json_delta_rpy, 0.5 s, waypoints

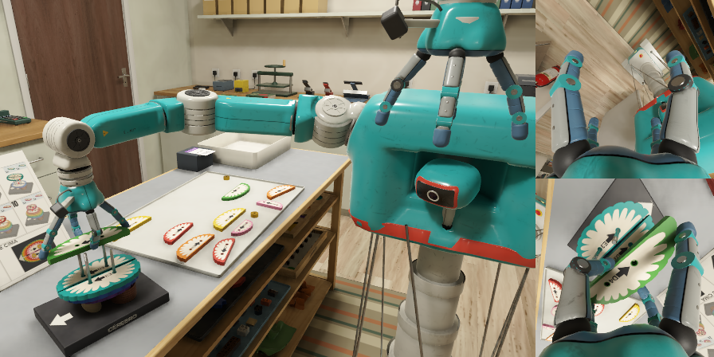R 455 -640 161, 0 0 -100, -24 -97 0, 48, tips 0 -26 122, 83 0 119, 0 35 122, -83 0 118. L 418 -18 457, 0 0 -100, 0 -100 0, 126, tips 0 73 123, 73 0 123, 0 -73 123, -73 0 123. Base. Camera 904 -5 550, -84 -42 -35, -45 89 1

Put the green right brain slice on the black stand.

{"right": {"position": {"x": -0.2, "y": -0.4, "z": -12.4}, "grip": 0.27, "thumb": {"thumb_x": 0.0, "thumb_y": 31.1, "thumb_z": -18.1}, "index": {"index_x": -1.6, "index_y": 0.0, "index_z": 0.9}, "middle": {"middle_x": 0.0, "middle_y": -48.0, "middle_z": -33.0}, "ring": {"ring_x": 4.0, "ring_y": 0.0, "ring_z": 2.1}}, "left": {"position": {"x": 0.0, "y": 0.1, "z": 0.0}}}
